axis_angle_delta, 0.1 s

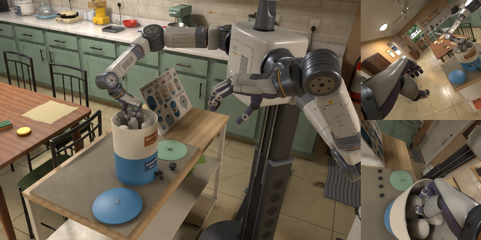R 514 -218 1088, 1 0 -100, -100 -5 -1, 13, tips 13 27 124, 16 66 125, 6 44 74, -10 41 66, -22 39 60. L 393 430 1432, 30 -28 -91, -66 63 -41, 50, tips 15 -14 125, 21 -79 125, 4 -79 125, -13 -80 121, -27 -82 110. Base. Camera 722 1020 1776, -29 -82 -49, -95 32 3

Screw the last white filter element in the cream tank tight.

right position: 0.0 -0.3 -0.6; rotation: 0.00 0.02 -1.00 30.3; gripper: 0.0; thumb: 0.4 0.8 -0.1; index: 0.0 -0.5 -0.1; middle: 0.0 0.0 -0.2; ring: 0.0 0.0 -0.1; little: 0.1 0.0 -0.1
left position: 0.2 -0.2 0.0; rotation: 0.74 0.67 0.00 0.2; gripper: 5.0; thumb: 0.0 0.0 0.0; index: 0.0 0.0 0.0; middle: 0.0 0.0 0.0; ring: 0.0 0.0 0.0; little: 0.0 0.0 0.0
base: 0.0 0.0 0.0
